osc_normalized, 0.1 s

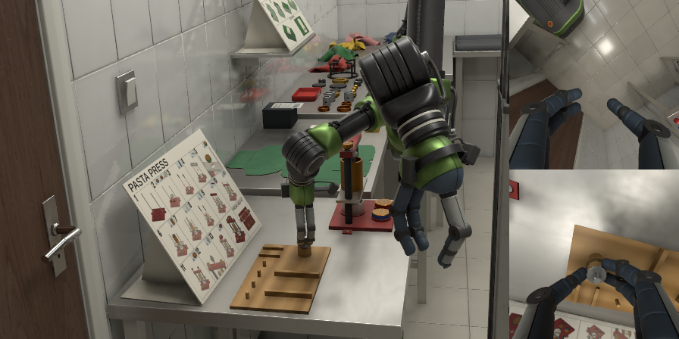R 364 59 836, 0 0 -100, -35 94 0, 19, tips 0 -17 145, 12 19 146, -12 19 146. L 61 677 1109, 0 0 -100, -70 72 0, 36, tips 0 27 145, 12 -26 146, -12 -26 147. Base. Camera 37 1556 1522, 26 -91 -32, -96 -26 -7

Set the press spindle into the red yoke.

[0.000, -0.050, 0.078, 0.013, 0.001, 0.056, 0.94, 0.000, 0.000, 0.000, 0.000, 0.000, 0.000, 0.000, 0.000, 0.000, 0.000, 0.000, 0.000, 0.000, 0.000, 0.000, 0.42, 0.000, 0.000, 0.000, 0.000, 0.000, 0.000, 0.000, 0.000, 0.000, 0.000, 0.000, 0.000]
